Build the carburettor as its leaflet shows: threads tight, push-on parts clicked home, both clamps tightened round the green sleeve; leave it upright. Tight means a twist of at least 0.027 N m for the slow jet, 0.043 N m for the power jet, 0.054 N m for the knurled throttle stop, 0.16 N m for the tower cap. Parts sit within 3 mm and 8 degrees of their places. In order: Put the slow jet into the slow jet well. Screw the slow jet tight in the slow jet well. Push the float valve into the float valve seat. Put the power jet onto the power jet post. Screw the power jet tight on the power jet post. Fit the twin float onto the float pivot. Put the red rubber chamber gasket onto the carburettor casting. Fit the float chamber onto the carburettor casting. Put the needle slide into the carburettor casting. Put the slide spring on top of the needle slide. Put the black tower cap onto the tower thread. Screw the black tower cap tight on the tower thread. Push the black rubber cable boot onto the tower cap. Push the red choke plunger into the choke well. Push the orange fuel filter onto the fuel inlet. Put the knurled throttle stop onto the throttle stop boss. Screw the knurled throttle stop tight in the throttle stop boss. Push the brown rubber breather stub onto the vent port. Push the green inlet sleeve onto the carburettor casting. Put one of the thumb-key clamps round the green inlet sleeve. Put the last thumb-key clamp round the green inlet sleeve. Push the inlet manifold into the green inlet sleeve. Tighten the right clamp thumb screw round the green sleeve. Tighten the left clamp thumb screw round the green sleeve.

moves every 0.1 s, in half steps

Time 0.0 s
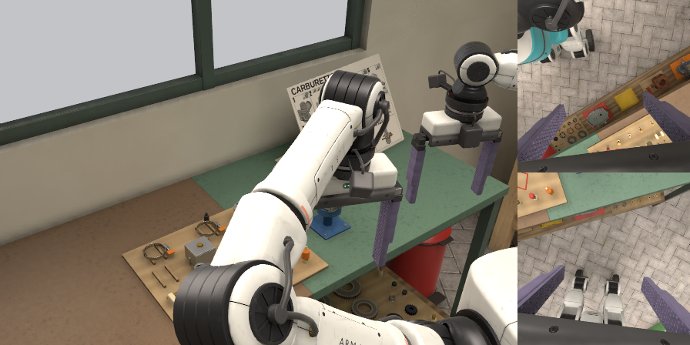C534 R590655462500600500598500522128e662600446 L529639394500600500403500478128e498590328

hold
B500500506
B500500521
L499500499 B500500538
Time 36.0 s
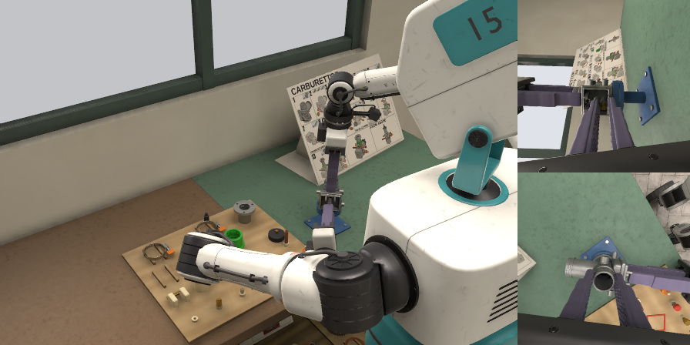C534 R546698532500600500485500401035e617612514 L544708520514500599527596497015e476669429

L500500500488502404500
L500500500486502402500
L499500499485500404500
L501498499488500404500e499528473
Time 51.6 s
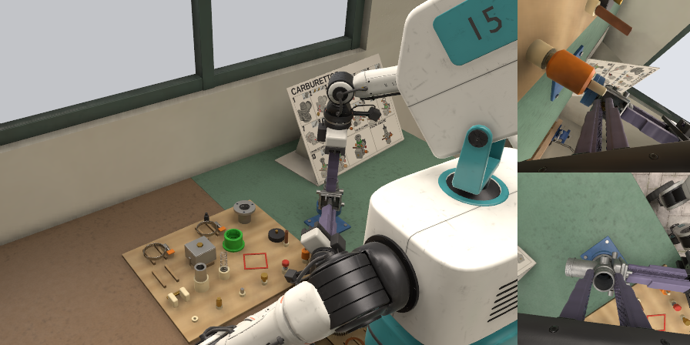C534 R546698532500600500485500401035e617612514 L544708520514499599436424509007e484699399

L500500500504500524500
L500500500507500551500
L500500500510500574500
L500500500514500589500e481472527
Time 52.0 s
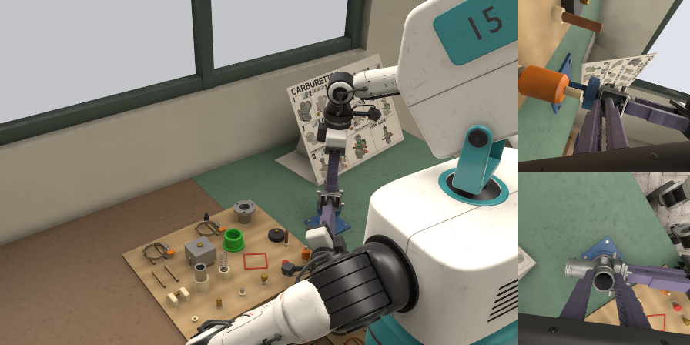C534 R546698532500600500485500401035e617612514 L544708520514500599466406505007e482696401

L500500500516500598500
L500500500515500599500
L500500500515498599500e485472531
L500500500515498599500
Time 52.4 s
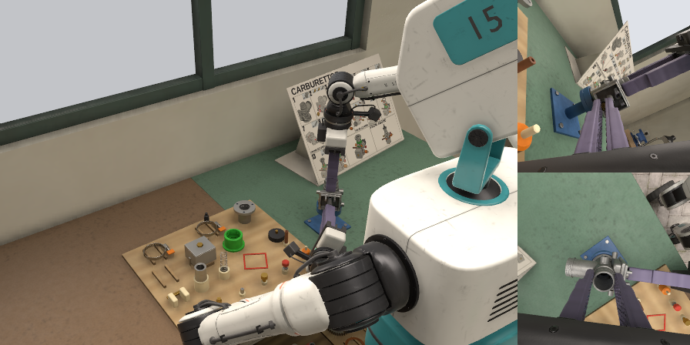C534 R546698531500600500485500401035e617612514 L544708520514499599531405495007e478690408

L500500500514500601500
L500500500514500601500
L500502500515500599500e492468532
L500502500515500599500
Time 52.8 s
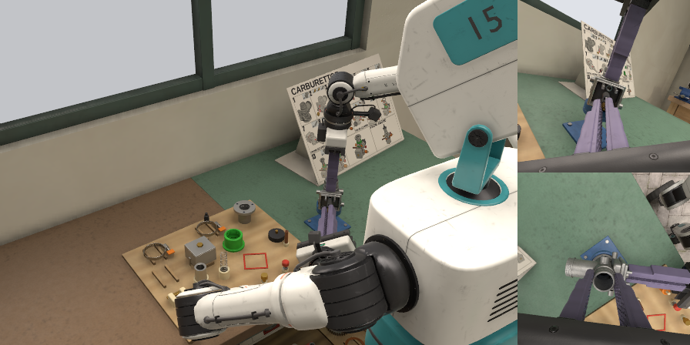C534 R546698532500600500485500401035e617612514 L544708520514499599592463487007e476684414

L500502500514500601500
L500502500512498599500
L500502500514500598500e499468534
L500502500514500601500
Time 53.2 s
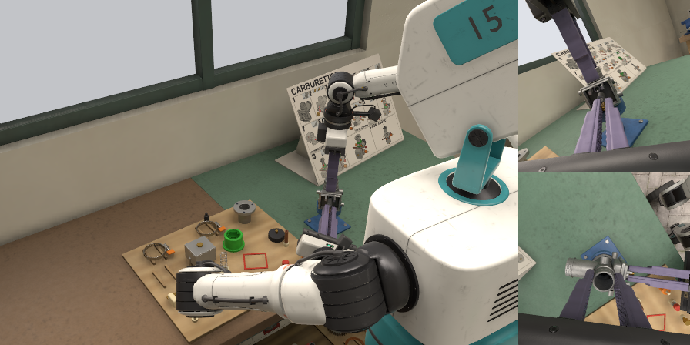C534 R546698532500600500485500401035e617612514 L545708520514498599592538488007e475677421

L499502501514500601500
L499502501512498599500e505464534
L499502501512498599500
L499500501514498601500
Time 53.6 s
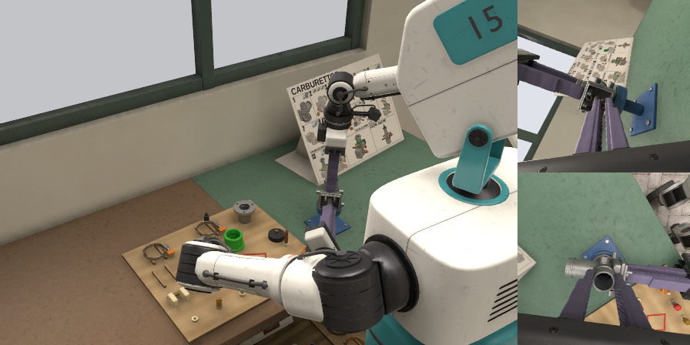C534 R546698532499600500485500401035e617612514 L545708520514499599539592496007e476670428

R501498499 L499500501514500601500
L499500501512500596500e515464536
L500500503511498581500
L500500503509498561500
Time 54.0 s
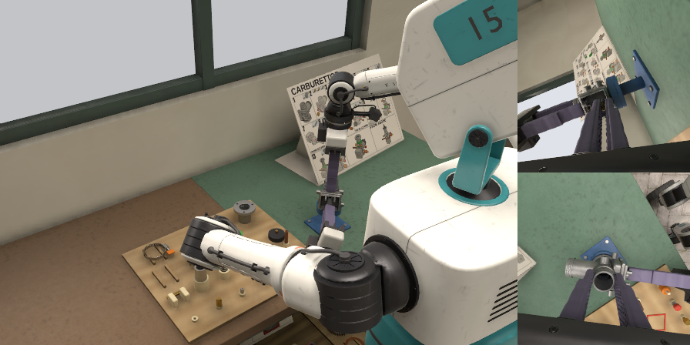C534 R546698531499600500485500401035e617612514 L544708520514499599470595505007e479662435

R500498500499500499500 L500500503504500533500
L501500501501500510500
hold
hold
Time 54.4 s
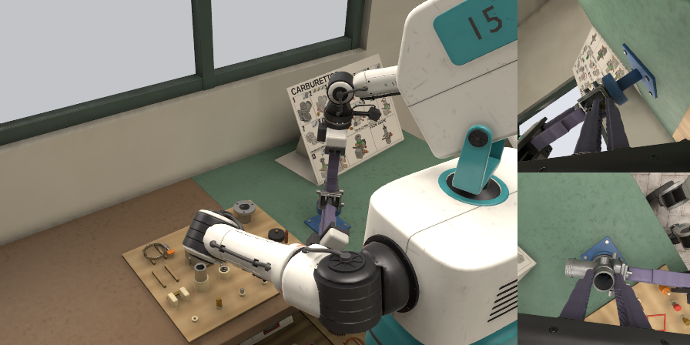C534 R546698531500600500485500401035e617612514 L544708520514499599457590507008e480661436

L501500501500500500510
L501500501500500500507
hold
hold
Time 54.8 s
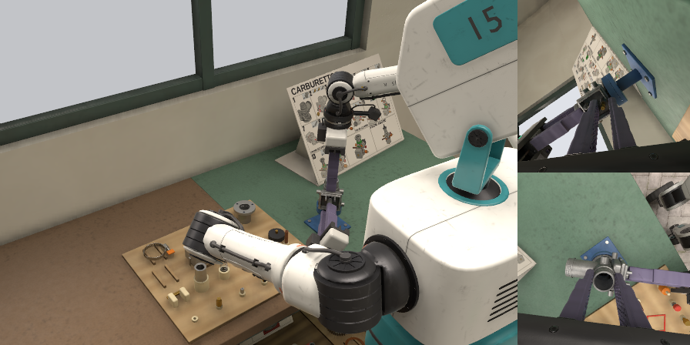C534 R546698532500600500485500401035e617612514 L544708520514499599457590507017e480661436

L501500501499502487500
L500500500494502465500
L500500500490500438500e489520480
L501500499488500415500
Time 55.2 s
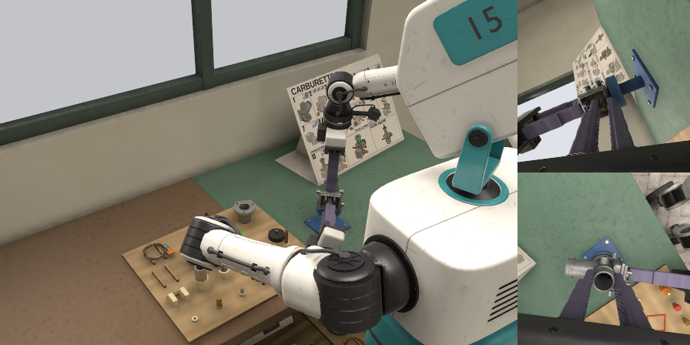C534 R546698531500600500485500401035e617612514 L544708520514499599482598503015e478664434

L500500497485500401500
L499500496486500396500e488534464
L499500496489502408500
L500500497490502426500
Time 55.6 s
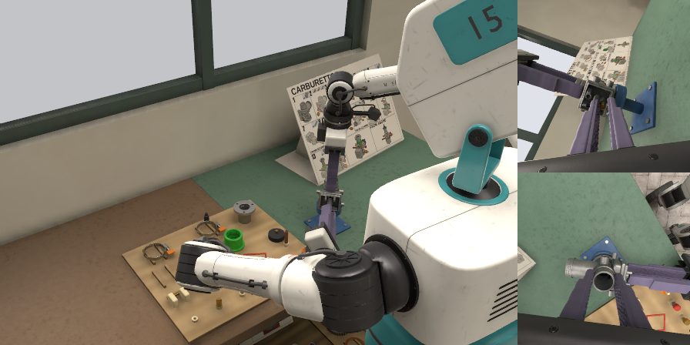C534 R546698531500600500485500401035e617612514 L544708520514499599553584493015e476671426

L497500486492500452500
L495500466493502479500
L480500456486510491507
L460500458473520492500
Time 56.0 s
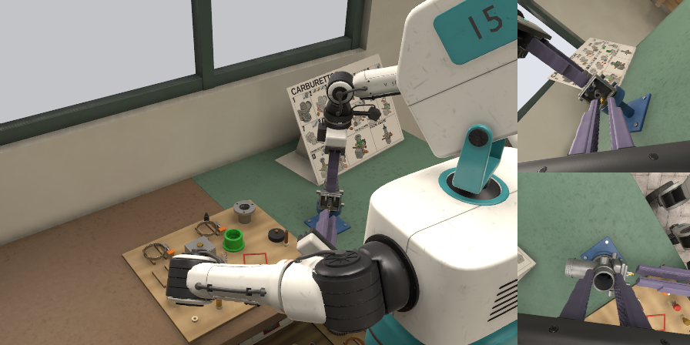C534 R546698531500600500485500401035e617612514 L542708513517504598571569485015e471670419

L440496472465524489500
L422490491462526487500
L418486501462526487500
L422484503465524489500
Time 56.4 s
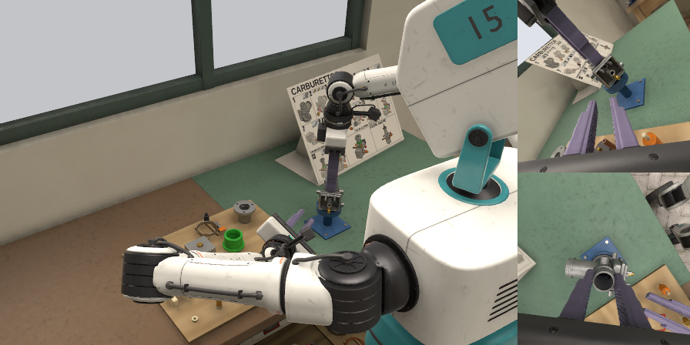C534 R546698531500600500485500401035e617612514 L527707510537527589571553454022e458651402

L428482503466522494500
L424484498463520496500e492504452
L420486489460520499500e496506470
L421486473459520506500
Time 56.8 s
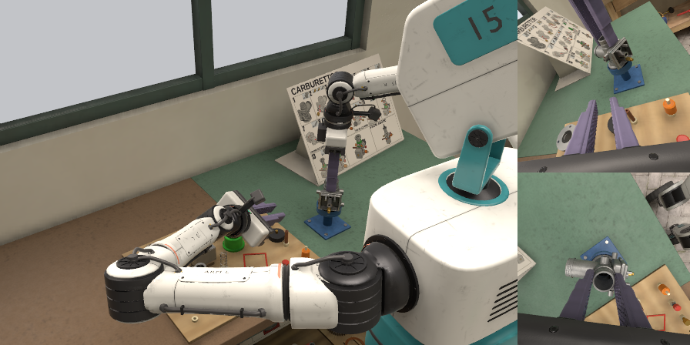C534 R546698531500600500485500401035e617612514 L509703509550548571564534431022e456649392

L430478459456520512500
L440482441456518520500
L452490427457514527500
L466500416458512535500
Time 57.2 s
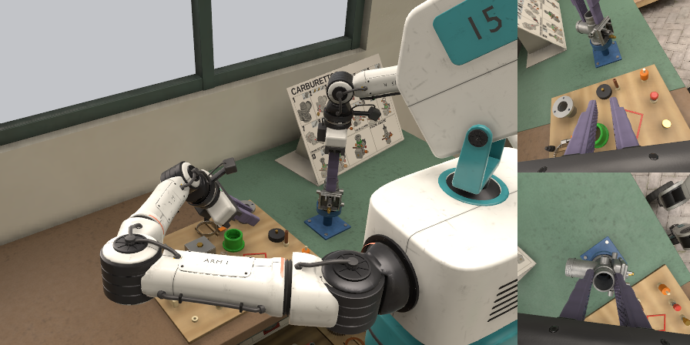C534 R546698531500600500485500401035e617612514 L495699497549574545551517416022e456638393

L479506409461510537500
L488514406464508540500
L495524405465508542500e507454504
L500536414467508543500
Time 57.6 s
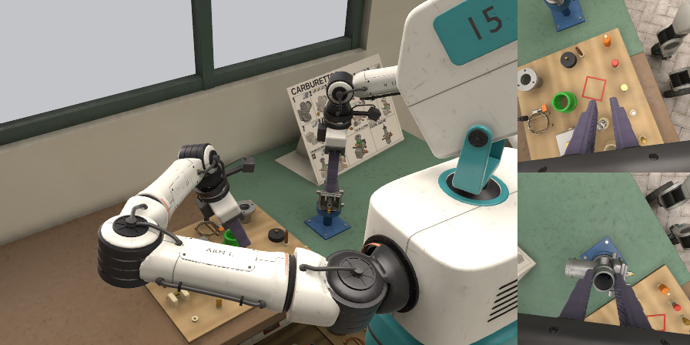C534 R546698531500600500485500401035e617612514 L492701478526594520543507410022e457628392

L503546425468508542500
L502550448474508533500
L501546472483506522500
L499530487491502511500
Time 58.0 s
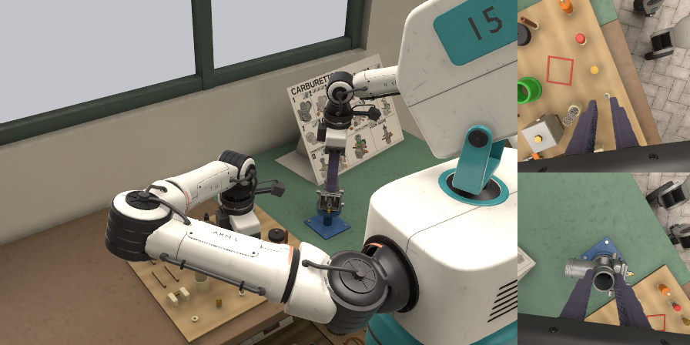C534 R546698531500600500485500401035e617612514 L492711466502600501538500407022e459625400

hold
L501502499
hold
hold
hold
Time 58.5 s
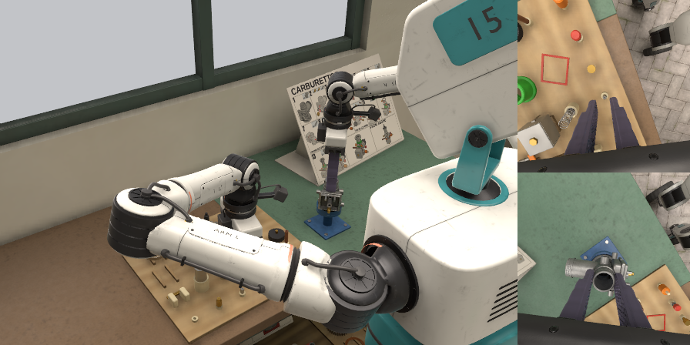C534 R546698531500600500485500401035e617612514 L492713466501600500538500407022e459625401

L500516497
L501532496500502503500
L500538497
L500534500
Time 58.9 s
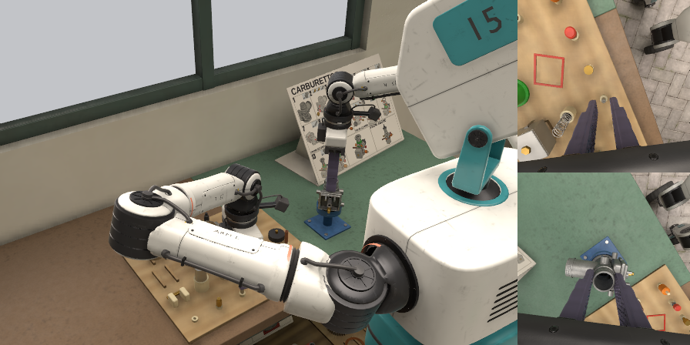C534 R546698531500600500485500401035e617612514 L492718465499600500537500407022e459627402

L499528499
L500522500
hold
hold
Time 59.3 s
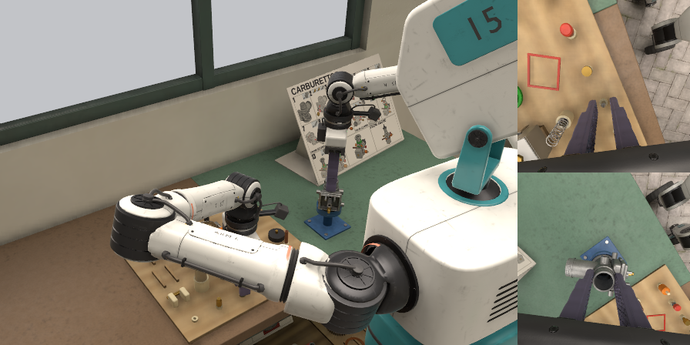C534 R546698531500600500485500401035e617612514 L492723465499600500537500407022e459629403

hold
L499500499500500500478
hold
hold
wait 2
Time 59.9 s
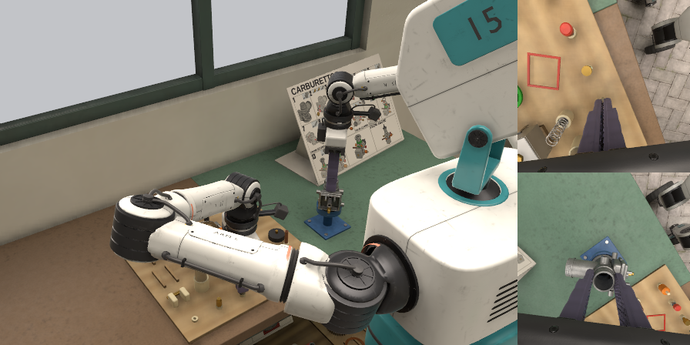C534 R546698531500600500485500401035e617612514 L492723465499600500537500407002e459629403

hold
hold
hold
L501480501503498497500
L503460500504496493500
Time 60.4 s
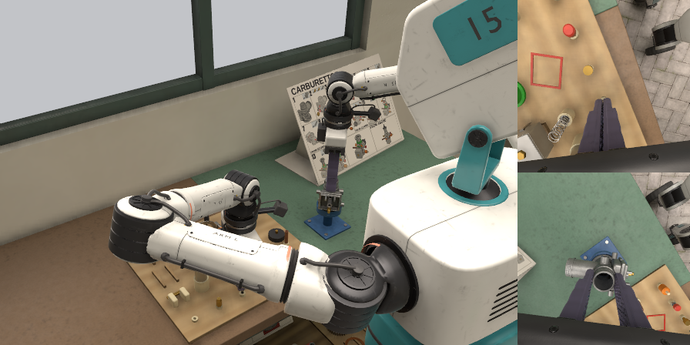C534 R546698531500600500485500401035e617612514 L492720465501600501538501408002e458629402

L503454500510492485500e492488455
L503454500515488478500
L503460497516486473500
L503464494516484471500
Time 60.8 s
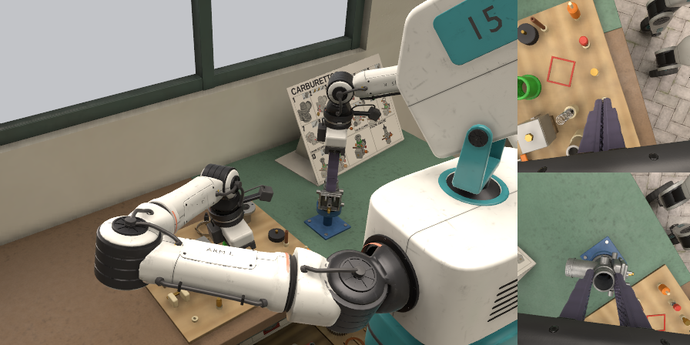C534 R546698531500600500485500401035e617612514 L492711465517598513547503412001e456628389

L504470496516484471500
L506476497516486471500
L507478499516486471500
L510480499516484471500
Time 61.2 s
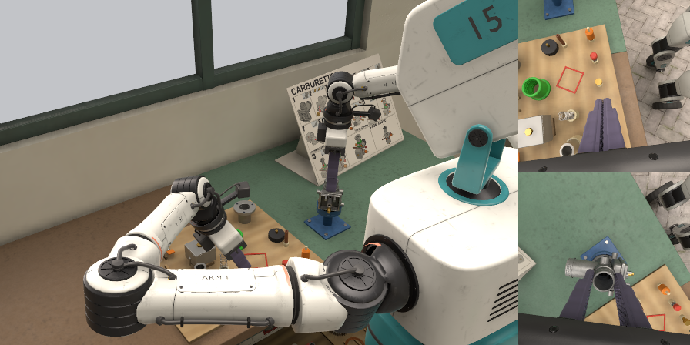C534 R546698531500600500485500401035e617612514 L494705464536589528558502418001e456633374

L516484502516484471500
L518488505516484471500
L521490507516482471500
L524490510518482472500
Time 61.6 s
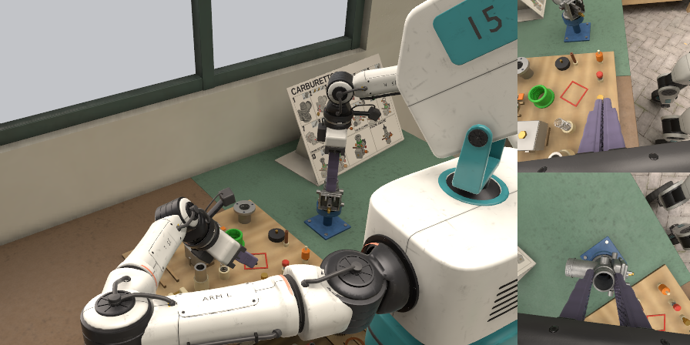C534 R546698531500600500485500401035e617612514 L498702466550575544568498427001e458638363

L531492515519482473500
L536494521520480475500
L543498528519478476500
L549500533520478478500
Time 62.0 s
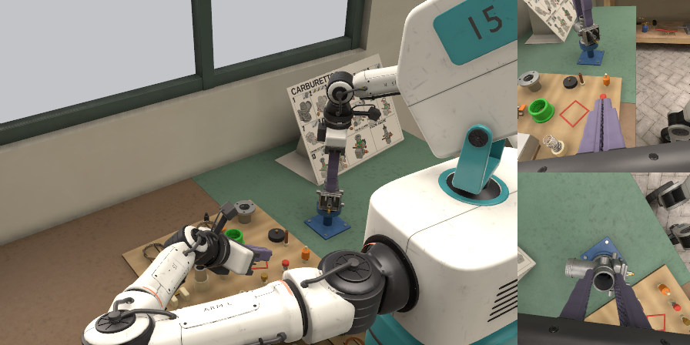C534 R546698531500600500485500401035e617612514 L507701471554557562578494438001e460641358

L557500539522476482500
L560502545523474486500
L567502552524474488500
L571500559526476489500e478496607
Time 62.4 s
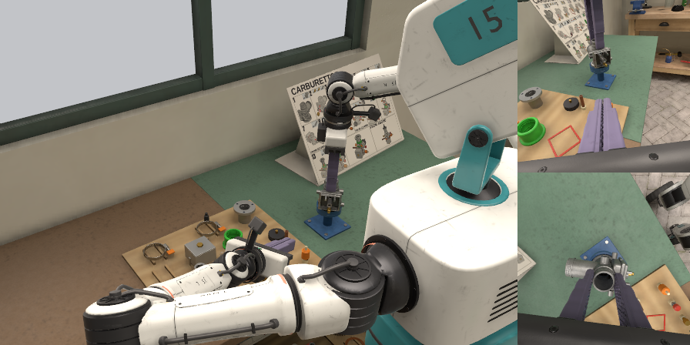C534 R546698531500600500485500401035e617612514 L518702480547541578587495451001e457642366

L568498565527474493500e488530623
L568506565526472495500e502564632
L568504571526474495500e517576639
L566500578527476496500e540586639
